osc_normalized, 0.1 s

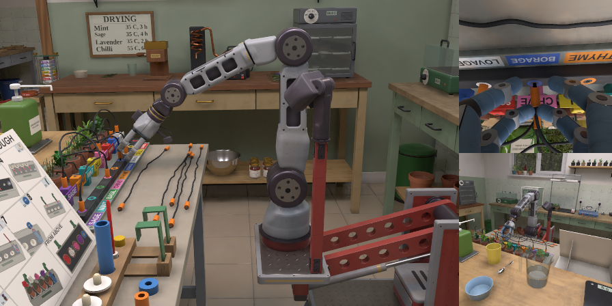R 810 -15 865, 67 -3 -74, 4 100 0, 29, tips 18 -23 147, 18 23 147, -18 9 144, -18 -9 144. Base. Camera 437 1382 1295, 3 -95 -30, -100 -2 -2

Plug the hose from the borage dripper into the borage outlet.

[0.000, 0.000, 0.000, 0.000, 0.000, 0.000, 0.54, 0.000, 0.000, 0.000, 0.000, 0.000, 0.000, 0.000, 0.000, 0.000, 0.000, 0.000, 0.000, 0.000, 0.000, 0.000]
